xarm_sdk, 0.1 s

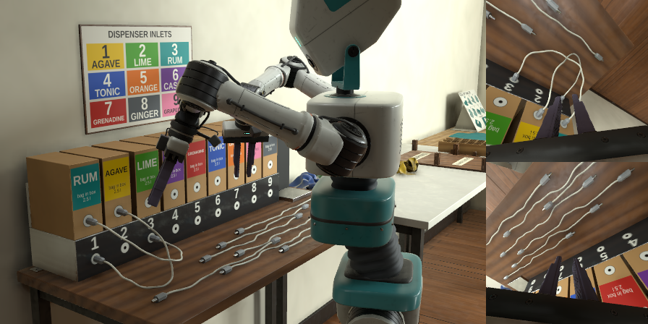R 389 -202 1055, 17 -36 -92, 91 42 0, 25. L 516 148 1055, 36 21 -91, -42 91 4, 25. Base. Camera -105 1463 1451, 28 -94 -21, -96 -28 -1
right.set_servo_cartesian([389.0, -202.2, 1055.4, 179.8, 23.5, 115.1])
right.set_gripper_position(166)
left.set_servo_cartesian([515.7, 147.9, 1055.1, 177.6, 24.2, -156.0])
left.set_gripper_position(163)
base.move(0.0, 0.0, 0.0)

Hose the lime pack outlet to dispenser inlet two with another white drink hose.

right.set_servo_cartesian([363.2, -253.4, 1052.4, 180.4, 24.0, 106.3])
right.set_gripper_position(163)
left.set_servo_cartesian([499.3, 119.5, 1053.1, 178.1, 24.1, -146.7])
base.move(0.2, 0.0, 0.0)
